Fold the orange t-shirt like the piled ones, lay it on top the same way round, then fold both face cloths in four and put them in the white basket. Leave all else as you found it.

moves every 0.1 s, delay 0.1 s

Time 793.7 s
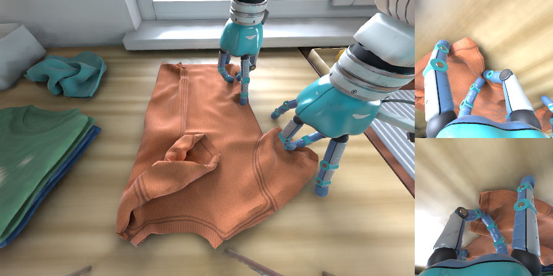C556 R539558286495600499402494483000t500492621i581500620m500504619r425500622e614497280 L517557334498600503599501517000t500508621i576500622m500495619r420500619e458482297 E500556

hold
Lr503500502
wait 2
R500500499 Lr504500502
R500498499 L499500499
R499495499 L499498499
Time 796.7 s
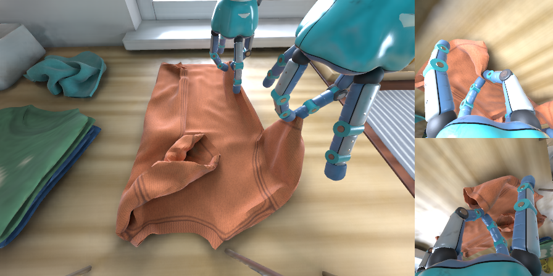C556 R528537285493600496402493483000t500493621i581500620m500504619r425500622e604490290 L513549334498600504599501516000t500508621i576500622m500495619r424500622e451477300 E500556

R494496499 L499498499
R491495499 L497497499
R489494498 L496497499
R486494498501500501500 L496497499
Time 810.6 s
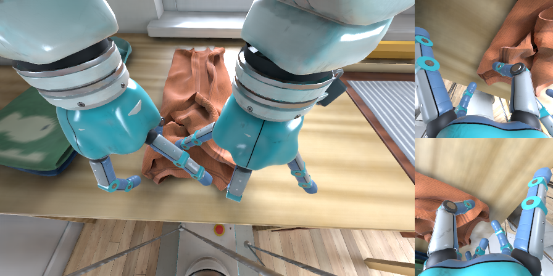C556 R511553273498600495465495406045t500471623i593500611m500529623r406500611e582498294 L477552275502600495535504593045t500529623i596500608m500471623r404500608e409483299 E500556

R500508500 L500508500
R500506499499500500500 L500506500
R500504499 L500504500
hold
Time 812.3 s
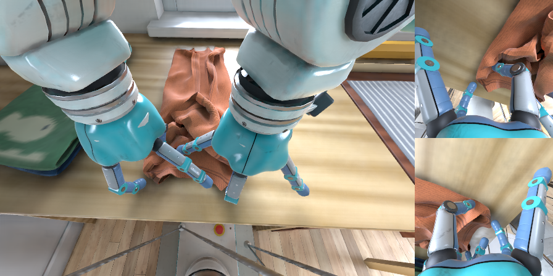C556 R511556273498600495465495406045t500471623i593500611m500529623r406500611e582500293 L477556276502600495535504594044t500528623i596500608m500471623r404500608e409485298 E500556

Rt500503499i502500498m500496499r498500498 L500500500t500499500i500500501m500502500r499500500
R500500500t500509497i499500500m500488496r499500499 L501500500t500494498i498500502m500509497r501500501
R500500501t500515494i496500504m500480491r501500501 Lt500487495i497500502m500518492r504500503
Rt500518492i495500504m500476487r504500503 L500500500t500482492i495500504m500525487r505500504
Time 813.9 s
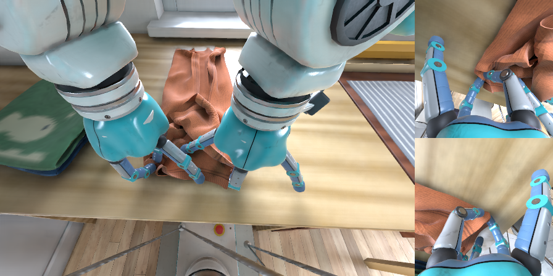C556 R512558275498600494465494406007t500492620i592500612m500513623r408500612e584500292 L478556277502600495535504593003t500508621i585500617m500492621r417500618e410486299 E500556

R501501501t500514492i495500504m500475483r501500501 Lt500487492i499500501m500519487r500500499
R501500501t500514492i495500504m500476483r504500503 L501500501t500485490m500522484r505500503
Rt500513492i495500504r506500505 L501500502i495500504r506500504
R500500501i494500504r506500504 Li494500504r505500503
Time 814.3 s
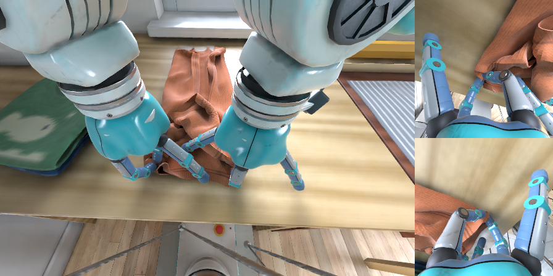C556 R512558276498600494465494406001t500495619i590500614m500509621r409500613e584500292 L478556278502600495535504593001t500506620i588500615m500492620r413500615e410486299 E500556

Rr505500504 L500501501r506500503
R500501500i494500504r504500503 Li498500502r506500503
Ri494500503r504500503 L500500500i498500501r505500503
R500500500i494500503r502500501 Li499500500
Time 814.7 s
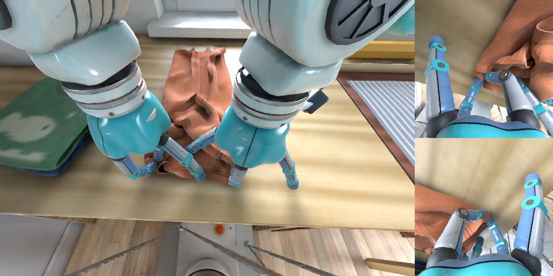C556 R512558276498600494465494406000t500495619i584500618m500509621r415500617e584500293 L478557278502600495535504593001t500506620i584500618m500492620r420500619e410486299 E500556

Rr500500499 Li501500499r504500502
Ri495500502
Ri496500502r497500498
hold
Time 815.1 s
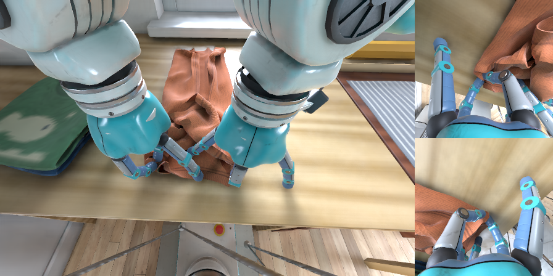C556 R512558276498600494465494406000t500495619i578500621m500509621r419500620e584500292 L478556278502600495535504593001t500506620i580500620m500492620r424500621e410486299 E500556

hold
R500498500 L500499501
R500496501 L500496501
R500492501501501501500 L500493502500501499500
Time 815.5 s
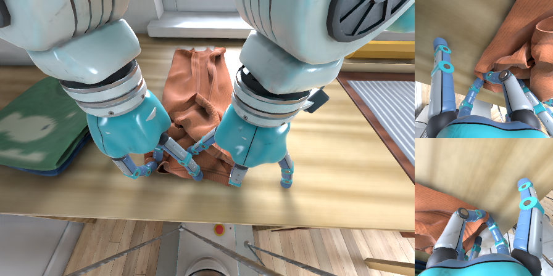C556 R512558276498600494465494406001t500495620i576500622m500509621r418500619e584500292 L478556278502600495535504593001t500506621i580500620m500492620r424500621e410485299 E500556

R501489501 L500491502
R501488502501501501500 L500489502500501499500
R500487504500501501500 L500488503500501499500
R500486504500501501500 L500487504
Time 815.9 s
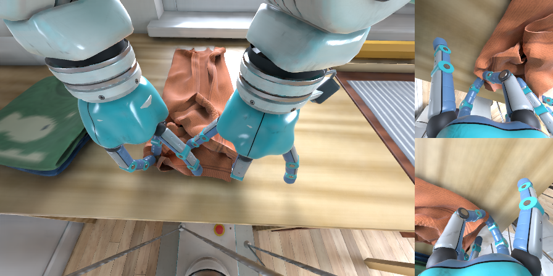C556 R512553277496600495464494407001t500495620i576500622m500509621r418500619e585498293 L478552279503600495537504593001t500506621i580500620m500492620r424500621e409483299 E500556

R500487505500501501500 L500487505500501499500
R500487506 L500487505
R500488507500501500500 L500488506
R501489507500501500500 L500489506500501499500
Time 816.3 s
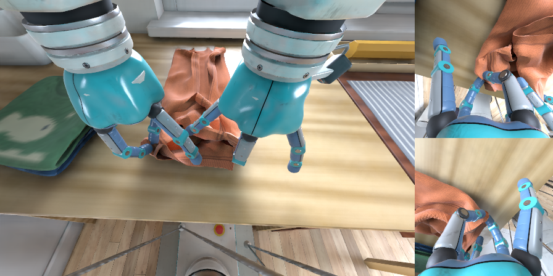C556 R512548280495600495463494407001t500495620i576500622m500509621r418500619e586495294 L478547282504600495538504593001t500506621i581500620m500492620r424500621e407480299 E500556

R501491506 L500491505
R500493505 L501493504
R500495504500501501500 L500495504
R500496502 L500497502
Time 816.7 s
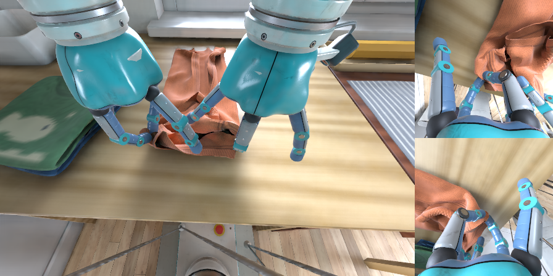C556 R512545282495600495462494408001t500495620i576500622m500509621r418500619e587493295 L479544284505600494539503592001t500506621i581500620m500492620r424500621e406477300 E500556

R500498499500500500500
hold
hold
hold
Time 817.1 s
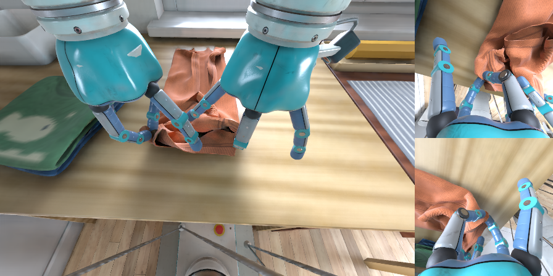C556 R513545283495600495462493408001t500495620i576500622m500509621r417500619e587492295 L479544284505600494539503592001t500506621i581500620m500492620r424500621e406477300 E500556

hold
R500496502 L500496501
R500493504 L500493504
R500490507 L500490507
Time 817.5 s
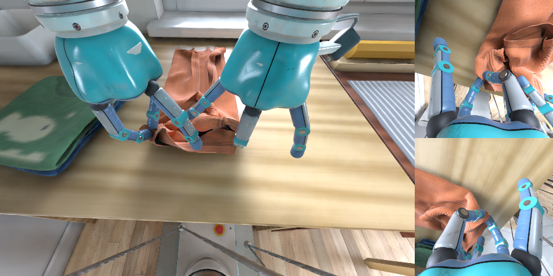C556 R512544283495600495462493408001t500495620i576500622m500509621r417500619e587492296 L479543285505600494539503592001t500506621i581500620m500492620r424500621e406476300 E500556

R501489509501500500500 L500489508500500499500
R501487511501500501500 L500487511
R500485513 L500485513
R500485514 L500485514501500500500
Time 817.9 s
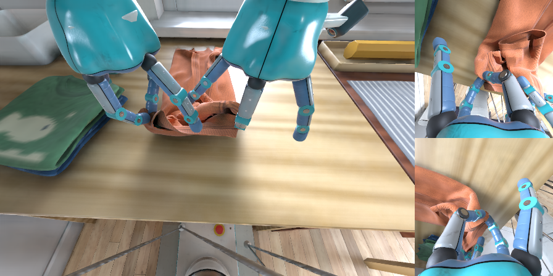C556 R513539288494600496462494408001t500495620i576500622m500509621r417500619e588489296 L479538289506600494539503592001t500506621i581500620m500492620r424500621e405473300 E500556

R500486515501500500500 L500485515
R500487515 L500487515501500499500
R501488515 L500488515
R501489516501500501500 L500489516
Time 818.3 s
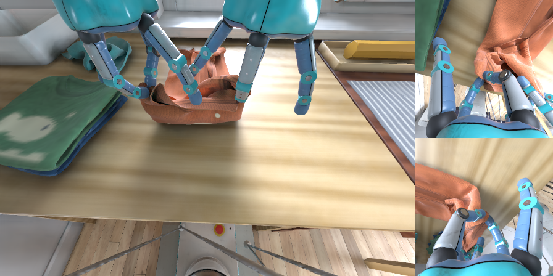C556 R513533294494600496462494408001t500495620i576500622m500509621r417500619e588484298 L479533296507600496539502592001t500506621i581500620m500492620r424500621e404469300 E500556

R500489517 L500490516501500500500e501490501
R500490517 L500491516
R500491517501500500500 L500491517501500499500
R500491517 L500491518
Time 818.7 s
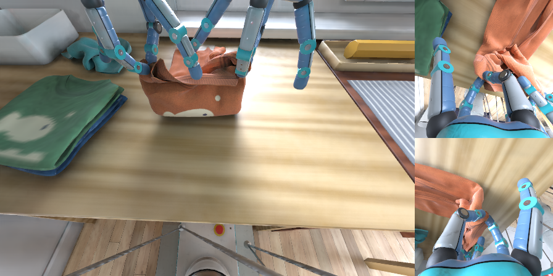C556 R513529302493600497462495408001t500495620i576500622m500509621r417500619e589481298 L479529303507600496539501592001t500506621i581500620m500492620r424500621e404465300 E500556

R499491518501500501500 L500491518501500499500
R499492519502500501500 L500492518
R500493519 L500493519502499500500
R500494519 L500493519
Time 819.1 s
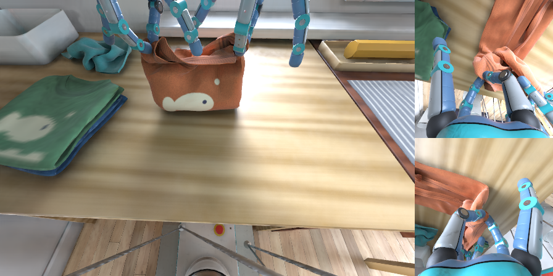C556 R513526310492600499462496408001t500495620i576500622m500509621r417500619e589478299 L479526312508600497539499592001t500506621i581500620m500492620r424500621e404464300 E500556

R500494519501500500500 L500494519
R499495518 L500495519501501499500
R499496518501500501500 L500496519
R500498519502500501500 L499498518501500500500
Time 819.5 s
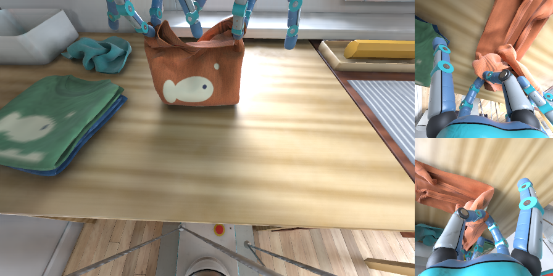C556 R513524319492600500462496408001t500495620i576500622m500509621r417500619e587476300 L479524320509600499539498592001t500506621i581500620m500492620r424500621e405463301 E500556

R500499519 L500500518502500500500
R500501519 L500501519
R500502519501500500500 L499502519
R500503519502500500500 L500504519501500500500
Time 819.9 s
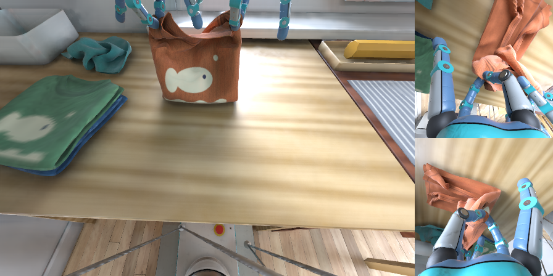C556 R513525327491600501462498408001t500495620i576500622m500509621r417500619e586476300 L479524329509600500539496592001t500506621i581500620m500492620r424500621e407463301 E500556

R500504518 L500504518
R500505518 L499504518502499500500
R500505519501500500500 L500505518
R500505518502500500500 L500506518501500500500
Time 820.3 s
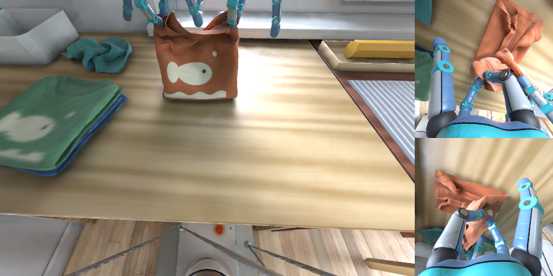C556 R513527336491600502462499407001t500495620i576500622m500509621r417500619e583476301 L479527337509600502538495592001t500506621i581500620m500492620r424500621e410465302 E500556

R500506517 L500506518501500500500
R500506517502501500500 L499506517502500500500
R499507517 L499507516
R499508516502500500500 L500508516502500500500
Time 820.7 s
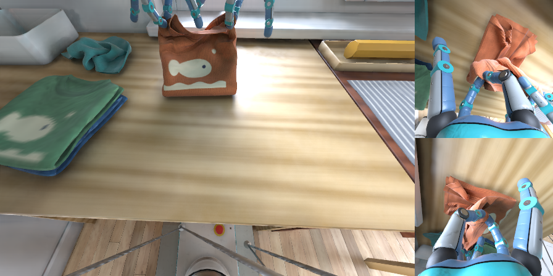C556 R513530344491599505462501408000t500495620i576500622m500509621r417500619e579477301 L479530345509600503538494592001t500506621i581500620m500492620r424500621e414467303 E500556

R500509516 L500509516502500500500
R500510516 L500510516
R500511516502500500500 L499511515502500500500
R499512514 L499512514
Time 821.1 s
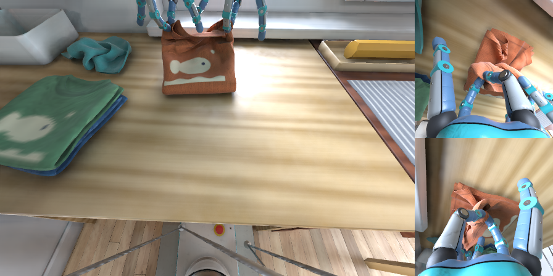C556 R513535351491599506462502408000t500495620i576500622m500509621r417500619e574478302 L479535353509599505538492592001t500506621i581500620m500492620r424500621e419470304 E500556

R499512513502500500500 L500512513502500500500
R500512513 L500512512
R500513512 L500513511
R500513509501500500500 L500513510501500500500
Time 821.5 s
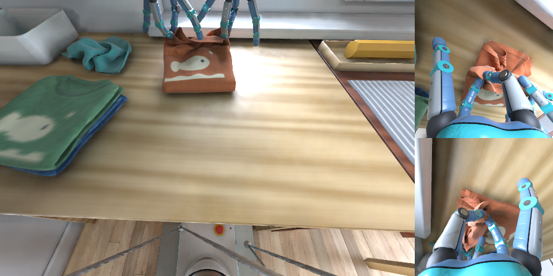C556 R513541357491599508462504408000t500495620i576500622m500509621r417500619e569481301 L479541359509599507538490592001t500506621i581500620m500492620r424500621e424474304 E500556

R500511507502500500500 L500511508502500500500
R500508505 L500508505
R500506503 L500505504
R500502502 L500502502
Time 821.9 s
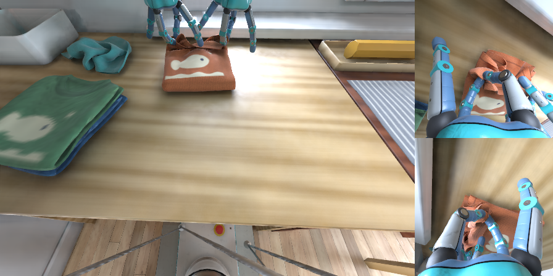C556 R513546361491599509462505408000t500495620i576500622m500508621r417500619e564483301 L479546362509599508538489592001t500506621i582500620m500492620r424500621e428477303 E500556

hold
hold
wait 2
R500499500 L500499499
R500500501 L501500500
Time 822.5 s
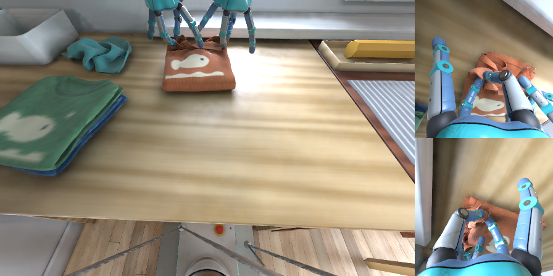C556 R513547361491599509462505408000t500495620i576500622m500508621r417500619e563483300 L479546363509599508538489592001t500506621i582500620m500492620r424500621e429478303 E500556

R501501502501499499500 L501501500
R501501503 L501502500501499500500
R501502503502499500500 L501502500
R501502503502499500500 L501503500501499500500
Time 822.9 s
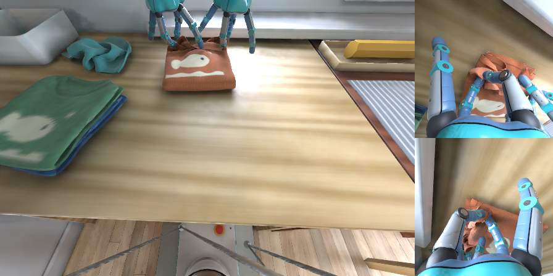C556 R513548362492599510463506407000t500495620i576500622m500508621r417500619e562483300 L479547363509599509537488592001t500506621i582500620m500492620r424500621e430478303 E500556

R502503503 L502503501
R501502503501499499500 L502502501500499500500
R501501502 L501501500500499500500
R501500502501499500500 L500500499501499500500
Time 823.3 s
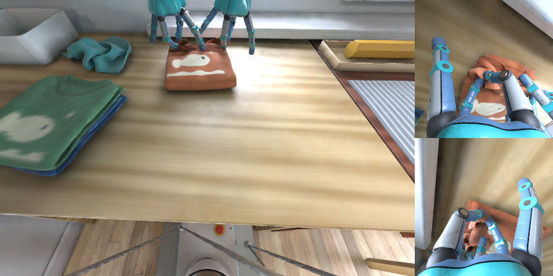C556 R514549364492599512464508407001t500495620i576500622m500508621r417500619e561484300 L480549364509599509536488592001t500506621i582500619m500492620r424500621e432479303 E500556

hold
hold
hold
R501499501501500500500t500511493i502500499m500479486r497500498 L500499502t500487491i504500498m500519487r498500500
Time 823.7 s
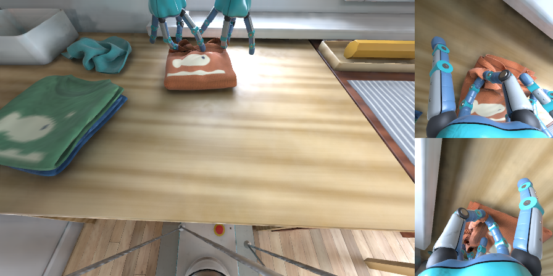C556 R514550364492599512465509407001t500495620i576500622m500508621r417500619e560484300 L480549364509599510535487593001t500506621i582500619m500492620r424500621e431479303 E500556

R501499504503500500500t500503498i510500495m500490494r496500497 L500499505502500500500t500496497i507500495m500509495r492500496
R500500506503500500500t500492502i516500490m500504500r491500494 L500499506t500507501i511500492m500496501r483500489
R500500505503500500500t500489503i515500490m500508502 L500500505503500500500t500510502i508500494m500491503r484500490
R499499505503500500500t500485503i511500492m500514503 L500500505t500514502i506500495m500485503r487500491
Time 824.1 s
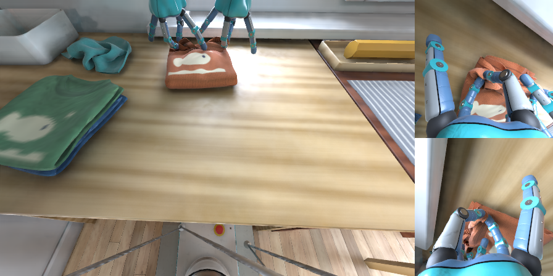C556 R514550366492599515465511407003t500492620i584500618m500509621r415500618e559484300 L479550366509599512535486592003t500508621i588500615m500492620r417500618e433480303 E500556

R500499505503500500500t500492502i507500495m500509503 L500499505503500500500t500508502i505500496m500491503
R499499505503500500500t500493500i504500497m500508501 L500499505t500507501m500492501
R499499505503500500500t500497500r497500497 L499499506503500500500
R499499505503500500500t500496500m500505500 L500499506t500504500m500495500
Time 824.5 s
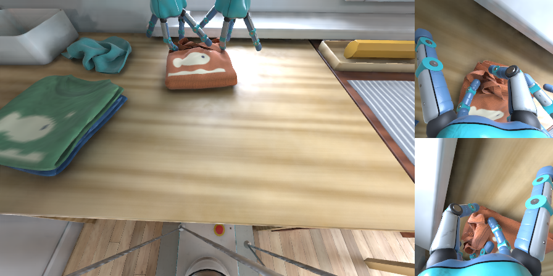C556 R514551369492598519465515408027t500479623i596500609m500520623r410500614e558484300 L480550368509598515535482592028t500521623i595500610m500480623r404500609e434480303 E500556

R500500505503500500500m500504500r496500497 L500500505502500500500
R500500505503500500500 L501500505503500500500
R500499505503500500500m500503500r497500497 L500499505503500500500
R500499505503500499500m500502500r497500497 L500499505502500500500
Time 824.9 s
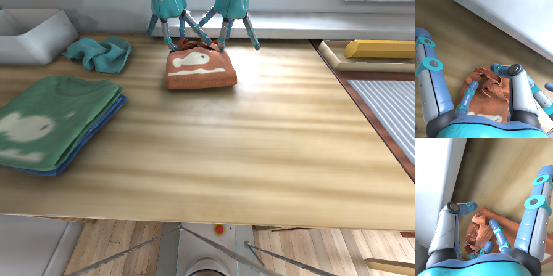C556 R514551372492597523465519408035t500475623i596500609m500524623r408500613e557484299 L480551371509598519535479591036t500525623i596500609m500476623r404500609e436481302 E500556

R500500504503500499500r497500497 L500499505502500500500
R499499502r495500496 L500499503
L500499501501500500500
R500498500 L500498499
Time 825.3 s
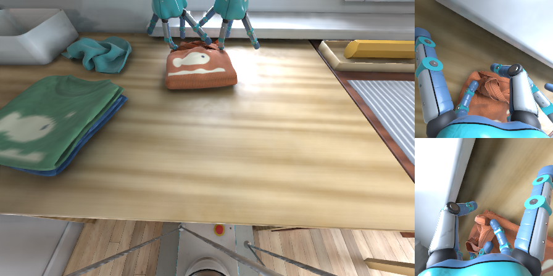C556 R514551374493596527465523409037t500475623i596500609m500526623r408500612e555484299 L480551373509597521535477591036t500525623i596500609m500475623r404500609e438481302 E500556

Rm500499500
hold
R500498499 L500498499
R500492499 L500493500
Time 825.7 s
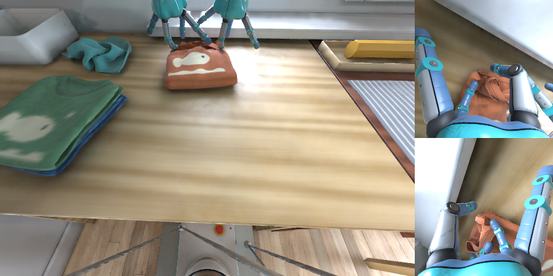C556 R514551374493596527465523409036t500475623i596500609m500525623r404500609e555484299 L480551373509597522535476591036t500525623i596500609m500475623r404500609e437481302 E500556

R501485499501500501500 L500486501501500500500
R501479499e514489505 L500480501
R502476499500501501500 L499476500501501500500
R502473498499504501500 L497474499501504500500
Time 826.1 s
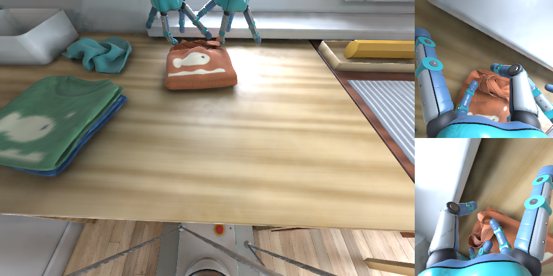C556 R514546374492596527465523409036t500475623i596500609m500525623r404500609e559482300 L480546374509597523535476590036t500525623i596500609m500475623r404500609e435478303 E500556

R505474496498508502500 L494475497501508501500
R509475493497512503500 L492475494500512502500
R513477489497514504500 L489477490499514503500
R515480486496514504500 L486480488499514503500
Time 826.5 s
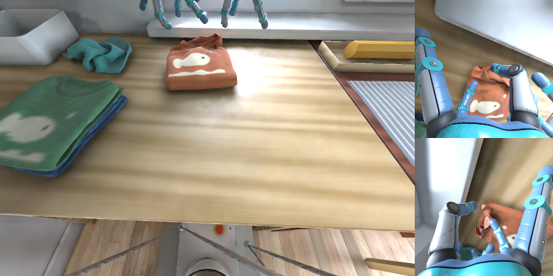C556 R517536372493596526454520413036t500475623i596500609m500525623r404500609e565477302 L477536373510597523546475585036t500525623i596500609m500475623r404500609e428472304 E500556

R517483485496514504500 L484482487499514503500
R516486485496515504500 L484485486499515503500
R515488484496515503500 L486488486499515503500
R514491483495514502500 L487490485498514503500
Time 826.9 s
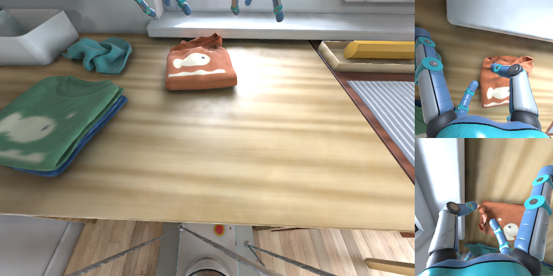C556 R523529367492597523435512425036t500475623i596500609m500525623r404500609e578475302 L471529368510598520564478573036t500525623i596500609m500475623r404500609e417467303 E500556

R513493483495514502500 L486491485498514503500
R513493483496515502500 L486492485499515502500
R513493482496515502500 L486492483499515502500
R513494480496515502500e520497495 L487493482498515502500
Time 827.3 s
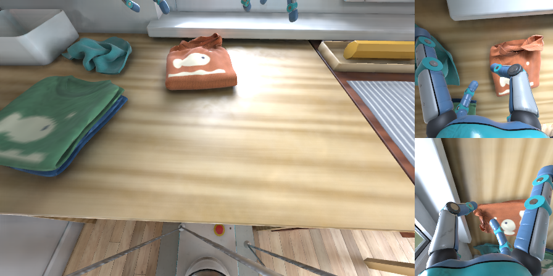C556 R529526359493598518420506440036t500475623i596500609m500525623r404500609e586475300 L465525362510598516580483558036t500525623i596500609m500475623r404500609e409464302 E500556

R513495480496515502500 L487493482498514503500
R514495479496514502500 L487494481498514503500
R513496478495514502500 L487495481499514502500
R511496480496513502500 L488496482499513502500
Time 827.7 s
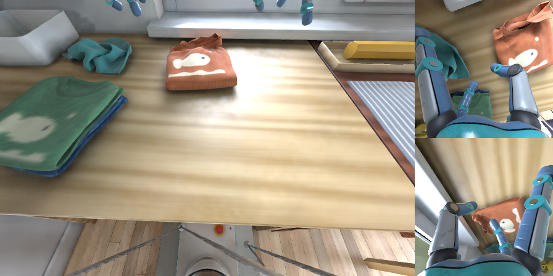C556 R535524351494599514409500459036t500475623i596500609m500525623r404500609e595474298 L459523354509599512591487539036t500525623i596500609m500475623r404500609e401462299 E500556

R509497483497511501500 L490497484499511502500
R508498486497508501500 L492498487499508501500
R506499489498506501500 L494498490499506501500
R503498494 L497498494
